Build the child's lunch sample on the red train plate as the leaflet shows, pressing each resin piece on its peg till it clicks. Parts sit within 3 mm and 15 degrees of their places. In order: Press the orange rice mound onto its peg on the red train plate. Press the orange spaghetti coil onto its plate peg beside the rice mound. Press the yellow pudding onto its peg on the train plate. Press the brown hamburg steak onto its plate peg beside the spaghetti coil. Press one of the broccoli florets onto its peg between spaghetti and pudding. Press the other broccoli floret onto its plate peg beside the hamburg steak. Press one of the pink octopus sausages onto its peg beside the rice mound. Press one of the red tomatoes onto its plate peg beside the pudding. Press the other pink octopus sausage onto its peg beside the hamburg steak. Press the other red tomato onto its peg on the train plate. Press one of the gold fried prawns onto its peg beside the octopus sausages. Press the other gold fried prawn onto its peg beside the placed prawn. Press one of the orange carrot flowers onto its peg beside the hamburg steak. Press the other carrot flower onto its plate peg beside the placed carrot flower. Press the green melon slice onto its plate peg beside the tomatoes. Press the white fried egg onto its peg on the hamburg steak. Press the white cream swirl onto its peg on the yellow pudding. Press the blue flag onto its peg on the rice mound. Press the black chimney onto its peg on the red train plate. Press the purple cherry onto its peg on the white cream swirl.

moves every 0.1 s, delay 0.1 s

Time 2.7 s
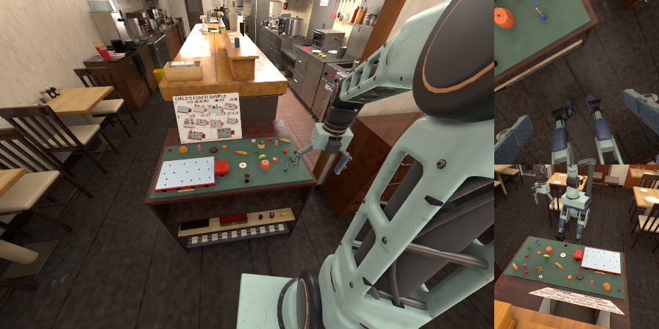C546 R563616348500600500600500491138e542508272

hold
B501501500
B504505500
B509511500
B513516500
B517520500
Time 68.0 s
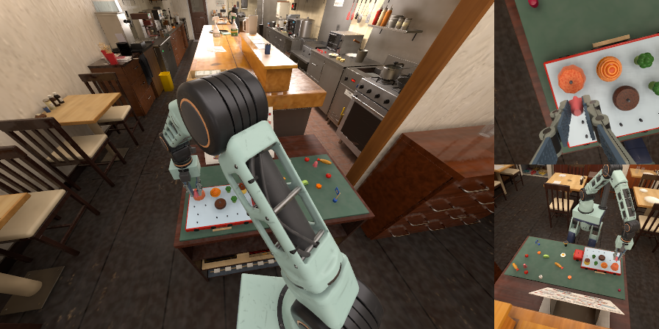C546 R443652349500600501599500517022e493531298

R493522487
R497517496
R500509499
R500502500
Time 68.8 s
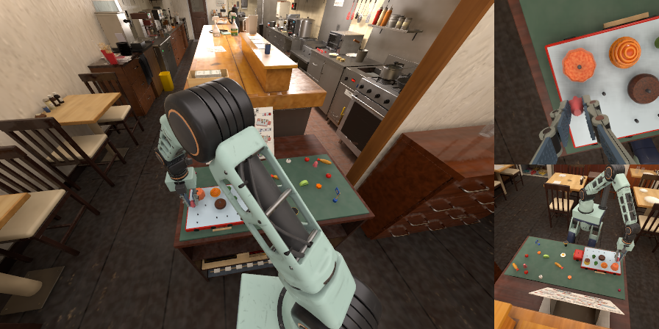C546 R440661344500600500599500517022e489534297

R501509501
R500508501
R500508500
R500509500
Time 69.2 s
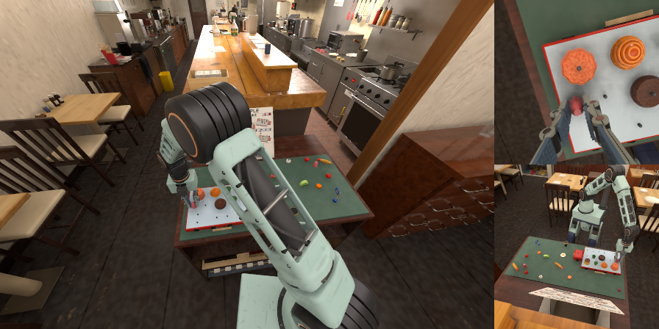C546 R441664344500600500599500517022e488536298

R500510500
R500513500
R500514500
hold
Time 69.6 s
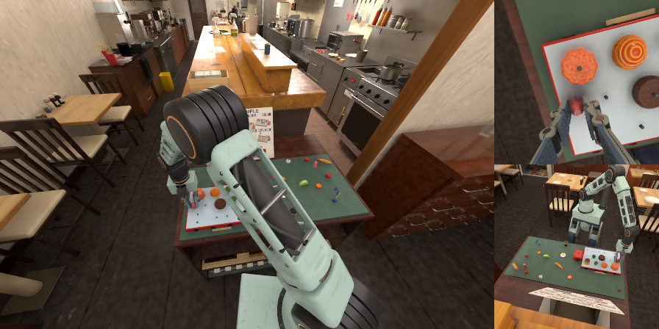C546 R440665345501600501599499517022e487537299

R500510500
R500505500
R500501500
R500498500
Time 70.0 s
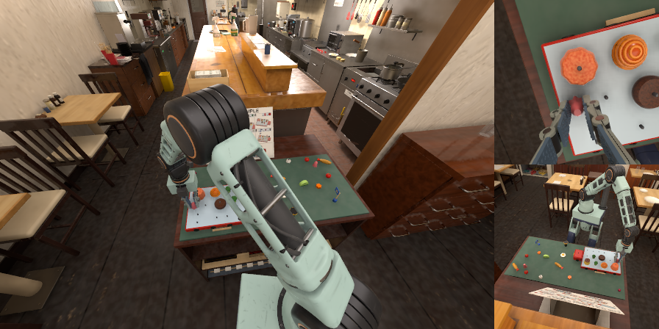C546 R440665344501600500599499517022e487537298

R500497500
hold
hold
R500497500500499501510
R500497500500499501509
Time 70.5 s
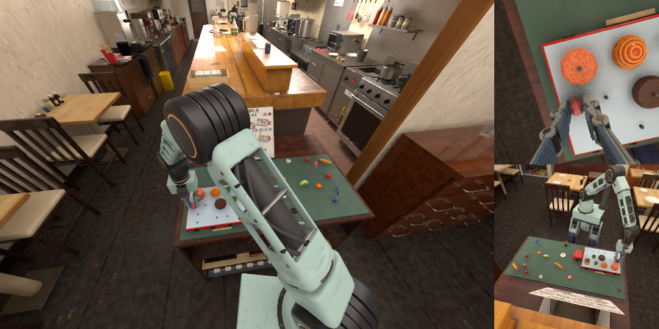C546 R441665344501600500599499517022e488536298

hold
hold
R500496500
R501488500
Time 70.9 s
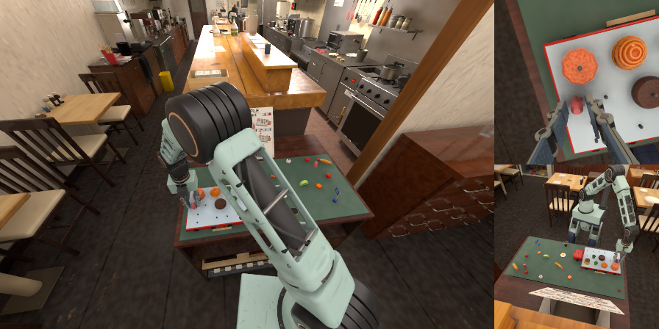C546 R441664344500600500598500518031e488536298

R502481500
R505477501
R516479505500499499516
R533484510500498499500
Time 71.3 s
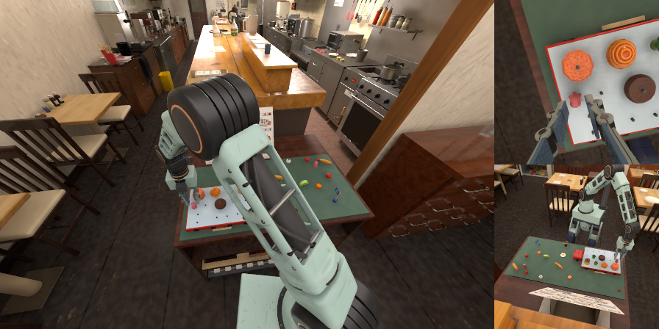C546 R442657344499600501598500518031e491532296

R546489514499497500500
R552493515499497500500
R553496515500497500500
R553498515500497500500
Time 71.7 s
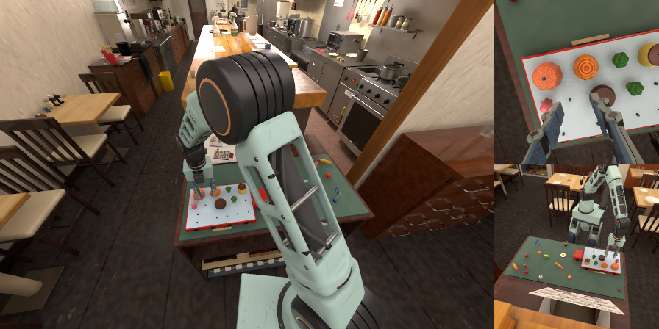C546 R460651350500600500598500521047e502526296

R553499515500497499500
R553499515500497499500
R553500516500497499500
R553500516500497500500
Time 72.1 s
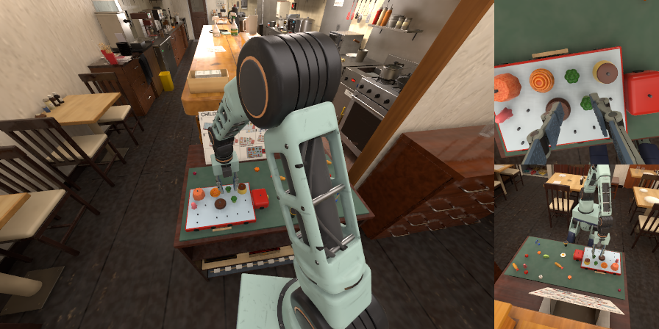C546 R483651356500600500597500526047e514522298

R554500515499497500500
R553500515499497499500
R553500516500497499500
R553500516500497500500
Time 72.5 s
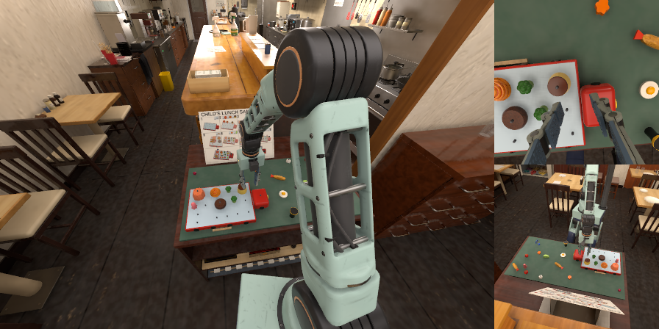C546 R507651363500600500595501531047e524521301

R553500515500497500500
R553501515500497499500
R553500516501497499500
R554500516501497500500
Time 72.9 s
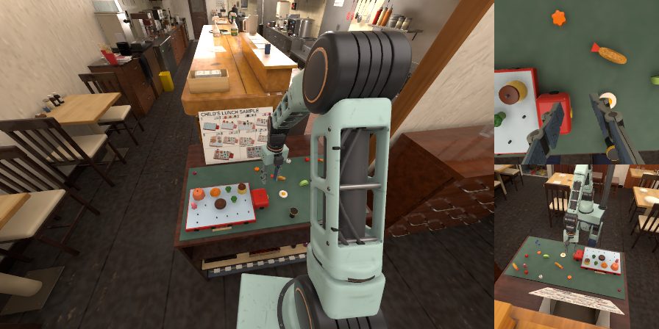C546 R530651370500600500594501535047e534523304

R553500515500497500500
R553500515500497499500
R553500516500497499500
R554500516500497500500
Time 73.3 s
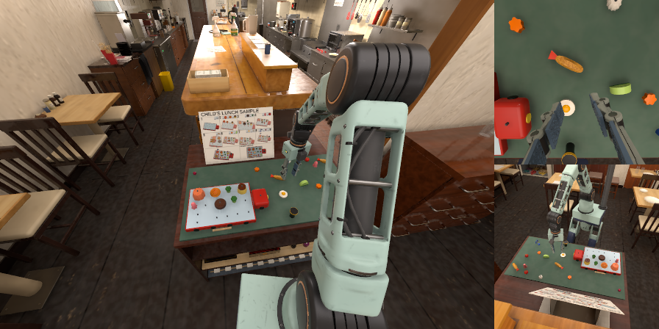C546 R554651377500600500592500540047e545526308

R554501516501497500500
R553501516501497499500
R553502515500497499500
R553504515500497499500
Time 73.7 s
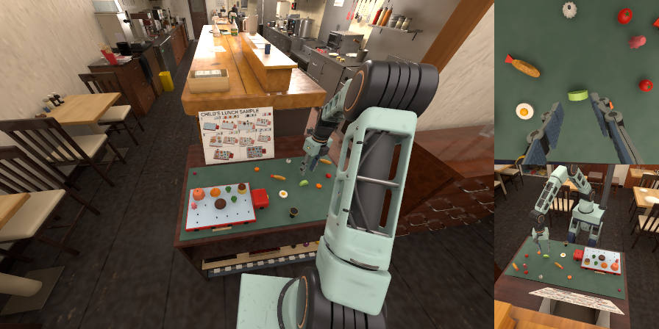C546 R577651384499600500590501544047e557533313

R553508515501496500500
R551512515501497500500
R545517514501497499500
R536522511
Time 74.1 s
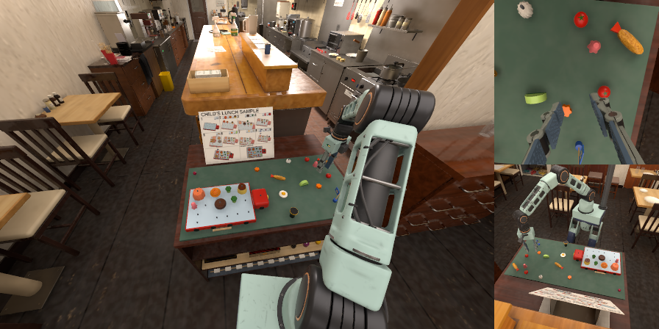C546 R600654390499600500587501549047e569545319

R524522507501498499500
R512519504
R503512502
R500505500
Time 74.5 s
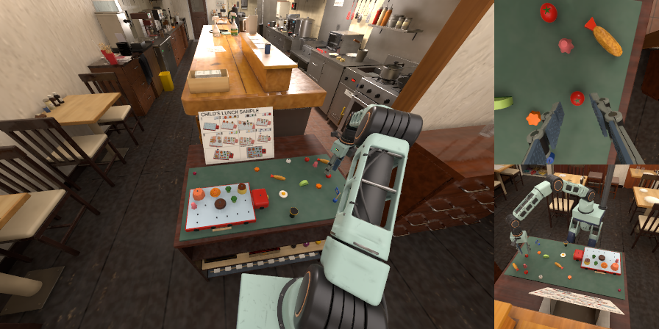C546 R612663394499600500586501551047e576556322

hold
hold
hold
R500508500
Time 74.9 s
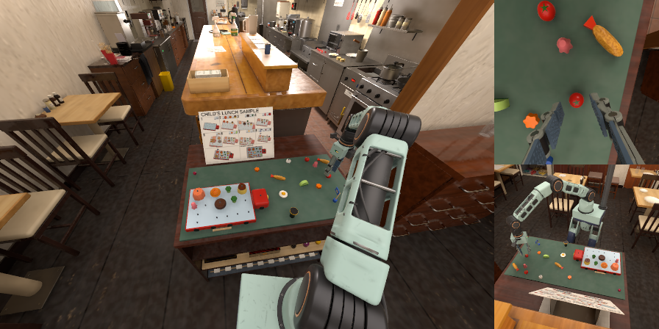C546 R612664394500600500586500551047e576557322

R500516500
R500517501
R499513501
R499508500
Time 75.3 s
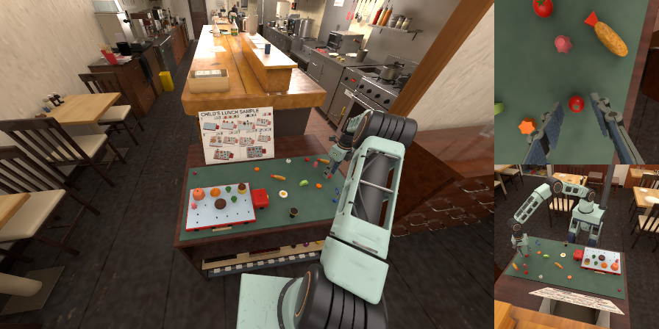C546 R612669394500600500586500551047e576559324

R500504499
hold
R500501500
hold
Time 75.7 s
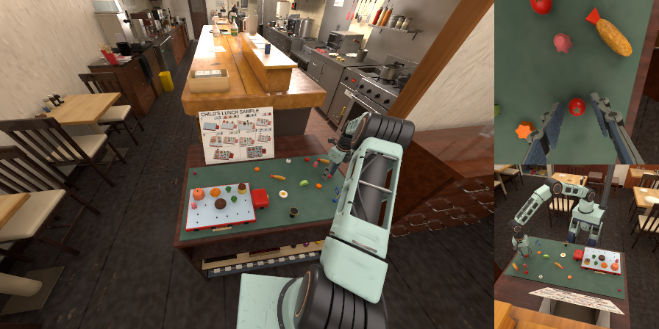C546 R612672394500600500586500551047e577560324

R500500500500500500460
R500500500500500500460
R500500500500500500460
R500500500500500500467
hold
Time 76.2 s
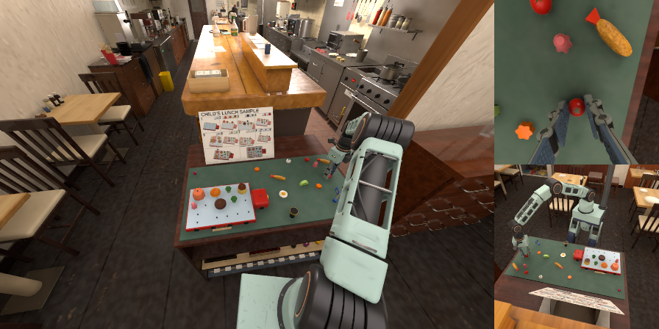C546 R612672394500600500586500551026e577560324

hold
R499496500
R498488500500499500500
R492480497500497500500
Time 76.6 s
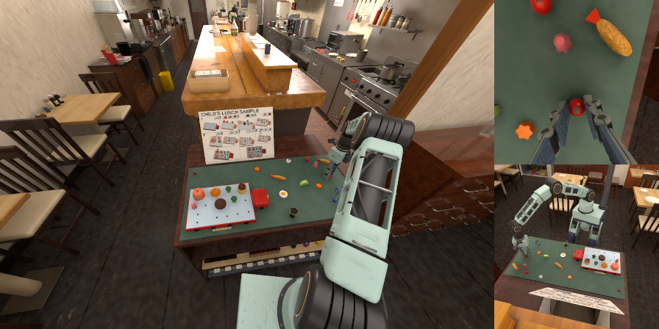C546 R611671394500600500586500551026e577560324

R482473493499495500500
R471473489499494500500
R461477486499493500500
R453484483499493501500
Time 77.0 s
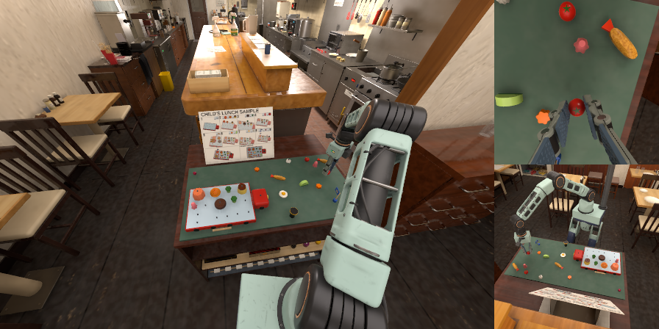C546 R604661391500600501582499557025e572549320

R450489482499492501500
R449493481499492500500e473473487
R449496481499493500500e473477488
R448498481499493501500e476480488
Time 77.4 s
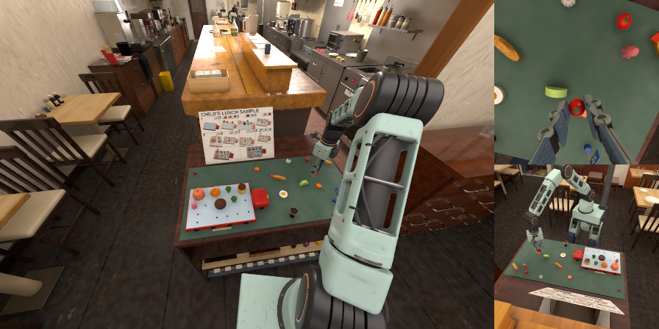C546 R583656383501600500575499566025e561536314

R449499481499492501500
R450500481500492500500
R449500481500492500500
R449500481499492501500
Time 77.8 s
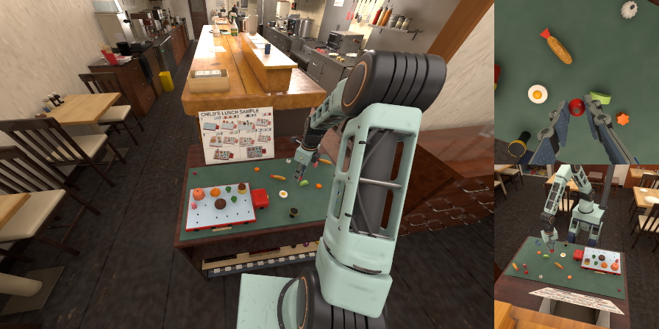C546 R560655375501600501567499574025e551527309

R449500481499492501500
R449500481499492500500
R449500481500493500500
R449500481500493501500
